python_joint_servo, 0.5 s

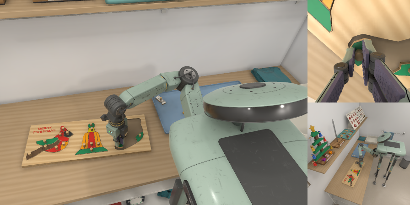R joints 11 107 -78 123 -69 91 72, 455 311 56, 0 0 -100, 67 -74 0, 11. Torso joints 506. Base. Camera -183 368 976, 66 -22 -72, -26 -96 6
arm.servo_j([0.197, 1.865, -1.358, 2.146, -1.212, 1.580, 1.249])
arm.gripper.move(0.011)
torso.move(0.506)
base.move(0.000, 0.000, 0.000)

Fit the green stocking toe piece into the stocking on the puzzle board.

arm.servo_j([0.196, 1.852, -1.386, 2.159, -1.237, 1.561, 1.254])
arm.gripper.move(0.008)
